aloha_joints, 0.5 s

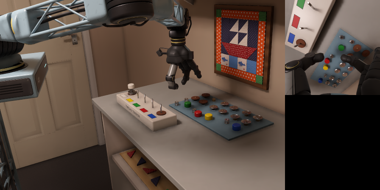R joints 39 78 78 104 -81 76 20, 708 104 120, -1 0 -100, 73 68 -1, 47, tips 0 -36 158, 30 124 157, 0 34 161, -30 124 157. Torso joints 574. Base. Camera 351 -1065 541, 15 93 -35, 98 -19 -8
[0.676, 1.367, 1.357, 1.816, -1.412, 1.324, 0.346, 0.31, 0.000, -0.036, 0.158, 0.030, 0.124, 0.157, 0.000, 0.034, 0.161, -0.030, 0.124, 0.157, 0.574, 0.000, 0.000, 0.000]

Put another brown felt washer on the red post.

[0.467, 1.462, 1.330, 1.517, -1.444, 1.336, -0.112, 0.31, 0.000, -0.036, 0.158, 0.030, 0.125, 0.157, 0.000, 0.034, 0.161, -0.030, 0.125, 0.157, 0.575, 0.000, 0.000, 0.000]
